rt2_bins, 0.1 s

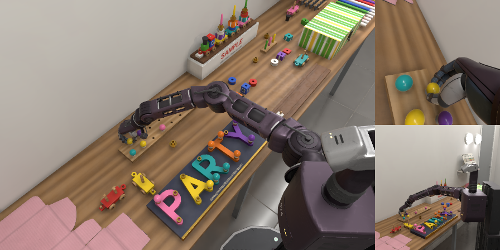R 638 -381 42, 1 0 -100, 100 -6 1, 19, tips 13 21 104, 20 53 105, 5 52 106, -8 34 52, -17 33 47. Base. Camera 370 271 994, 3 -61 -79, -100 -4 -1

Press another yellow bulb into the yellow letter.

0 128 128 138 128 128 128 242 128 128 129 128 128 128 128 128 128 128 128 127 128 128 127 128 128 128
